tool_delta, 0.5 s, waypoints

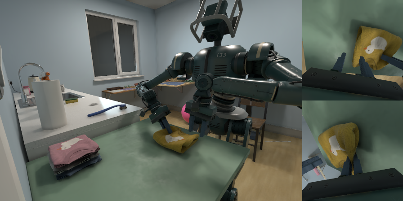R 71 317 667, 42 80 -43, -55 61 57, 8. L 175 270 562, -10 99 10, -69 -14 71, 42. Base. Camera 1182, -1 23 97, 100 5 0

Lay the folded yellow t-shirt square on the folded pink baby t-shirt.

R500500498523500500499 L501512510505500500500 B500500500
